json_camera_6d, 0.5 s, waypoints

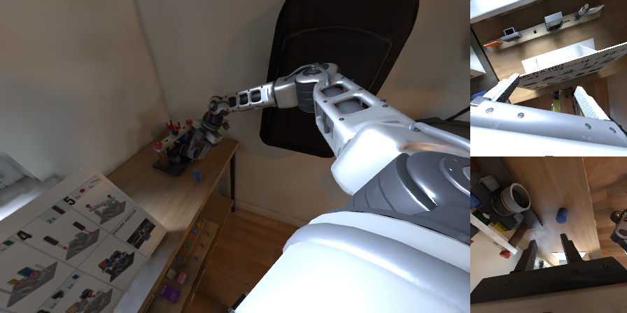R -153 -18 624, -49 71 50, 74 65 -20, 46. L -442 148 134, -9 67 74, 77 -43 48, 110. Base. Head -40 41. Camera 537, 0 -75 -66
{"right": {"position": [-0.153, -0.018, 0.624], "rotation": [0.463, -0.271, 0.844, 0.736, 0.648, -0.196], "gripper": 0.046}, "left": {"position": [-0.442, 0.148, 0.134], "rotation": [-0.636, -0.610, 0.472, 0.766, -0.426, 0.482], "gripper": 0.110}, "base": [0.000, 0.000, 0.000], "head": [-0.700, 0.720]}

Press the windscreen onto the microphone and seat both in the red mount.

{"right": {"position": [-0.138, 0.036, 0.663], "rotation": [0.782, 0.134, 0.608, 0.423, 0.603, -0.676], "gripper": 0.049}, "left": {"position": [-0.442, 0.148, 0.134], "rotation": [-0.636, -0.610, 0.472, 0.766, -0.426, 0.482], "gripper": 0.110}, "base": [0.000, 0.000, 0.000], "head": [-0.700, 0.720]}
